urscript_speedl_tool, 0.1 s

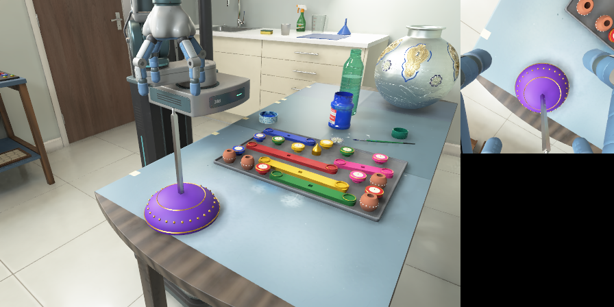R -130 175 720, 0 100 0, 69 0 -72, 135, tips 0 -77 158, 77 0 158, 0 77 158, -77 0 158. Base. Camera 458, 0 45 89, 100 1 0

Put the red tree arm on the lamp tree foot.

speedl(in_tool([0.137, 0.020, -0.034, -0.04, -0.01, -0.44]), a=5)
rq_move(58)
set_thumb([0.000, 0.051, 0.000])
set_index([-0.056, 0.000, 0.000])
set_middle([0.000, -0.056, 0.000])
set_ring([0.056, 0.000, 0.000])
set_base([0.000, 0.000, 0.00])
